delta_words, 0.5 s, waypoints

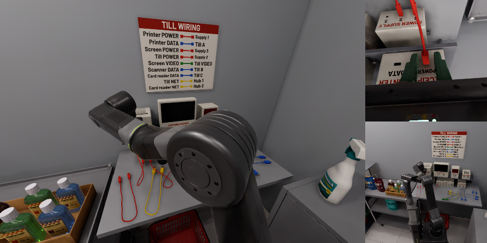R -240 311 514, -14 87 48, -96 0 -28, 27. Base. Head 60 24. Camera 1426, 0 41 91, 100 0 0

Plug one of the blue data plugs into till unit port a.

R right 32 up 20 near 28 cw 6 B500500500 E499500
